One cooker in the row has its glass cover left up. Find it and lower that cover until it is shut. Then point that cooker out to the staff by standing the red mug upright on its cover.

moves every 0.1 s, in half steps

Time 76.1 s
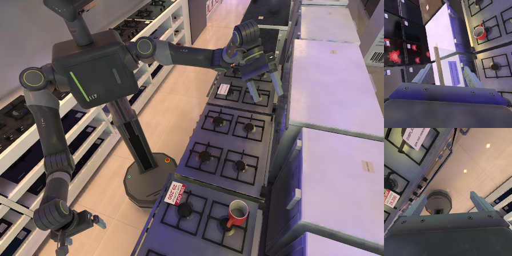C548 R390691298500600500409500458110e353662356 L557612376533572438441566546080e524622463

L535524458487468507500
L535530460489470505500
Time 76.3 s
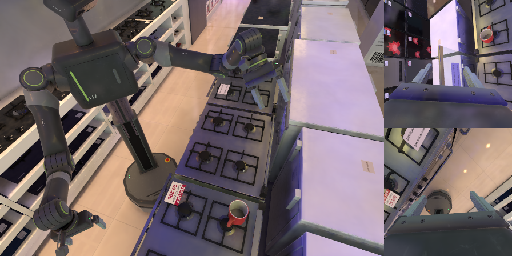C548 R390692298500600500409500458110e353662356 L561615371538570439434566535080e523626457

L533536460491474504500
L529536461495484503500
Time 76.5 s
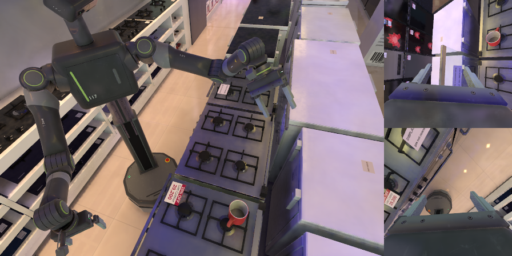C548 R390692298500600500409500458110e353662356 L565620367542569441430566527080e521629452

L524536465498494501500
L519534470
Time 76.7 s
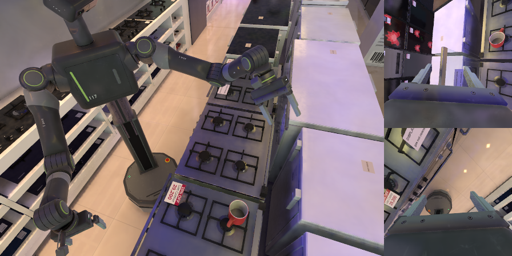C548 R390692298500600500409500458110e353662357 L568624362542569441429566526080e519631447

L515528478
L507518488
